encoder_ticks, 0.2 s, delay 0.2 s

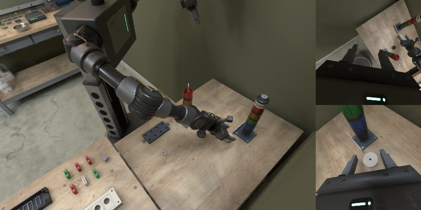R joints 77 28 -122 64 -5 -8 -75, 751 -237 67, 66 31 -68, 42 -91 -1, 66. L joints 144 12 -115 111 -66 23 16, 507 111 483, 38 6 -92, 17 -99 1, 62. Torso joints 775. Base. Camera 599 -815 862, -24 63 -73, 96 27 -8
2924,2372,663,2776,1986,1959,1193,66,3686,2184,738,3316,1299,2306,2228,62,775,0,0,2048

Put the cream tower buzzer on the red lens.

2871,2342,662,2699,2022,1985,1174,66,3687,2184,739,3316,1299,2306,2228,62,775,0,0,2048
